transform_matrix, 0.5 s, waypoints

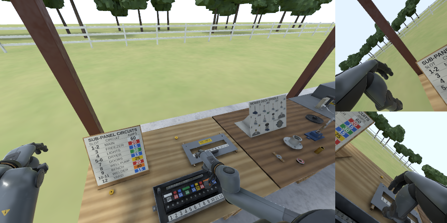R 434 -323 137, 34 -5 -94, 94 2 34, 46, tips 16 15 123, 26 78 124, 6 77 124, -13 40 67. L 521 361 362, 33 11 -94, -90 -24 -35, 69, tips 17 -4 124, 27 -89 125, 6 -89 124, -13 -40 67. Base. Camera 133 -26 797, 76 -24 -61, -30 -95 0
right matrix: 0.000 0.939 0.344 0.434 0.999 0.018 -0.047 -0.323 -0.050 0.343 -0.938 0.137; gripper: 0.046; thumb: 0.016 0.015 0.123; index: 0.026 0.078 0.124; middle: 0.006 0.077 0.124; ring: -0.013 0.040 0.067
left matrix: 0.264 -0.905 0.334 0.521 -0.964 -0.242 0.107 0.361 -0.016 -0.351 -0.936 0.362; gripper: 0.069; thumb: 0.017 -0.004 0.124; index: 0.027 -0.089 0.125; middle: 0.006 -0.089 0.124; ring: -0.013 -0.040 0.067
base: 0.000 0.000 0.000

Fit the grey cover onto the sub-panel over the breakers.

right matrix: -0.005 0.933 0.359 0.495 0.999 0.016 -0.029 -0.451 -0.032 0.359 -0.933 0.123; thumb: 0.017 0.015 0.123; index: 0.027 0.078 0.124
left matrix: 0.264 -0.905 0.334 0.521 -0.964 -0.242 0.108 0.361 -0.017 -0.350 -0.936 0.362; gripper: 0.068
